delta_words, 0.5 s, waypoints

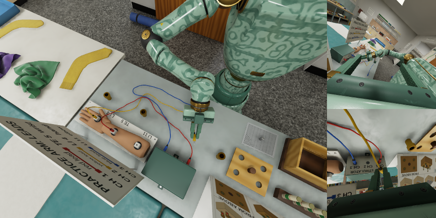R 109 597 129, -6 74 -67, 99 -2 -11, 11. L 457 320 53, -91 7 40, 33 -44 84, 110. Base. Camera 737, -3 93 38, 100 3 0

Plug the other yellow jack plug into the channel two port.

R left 45 down 16 near 29 cw 20 close 11 L right 0 B500500500
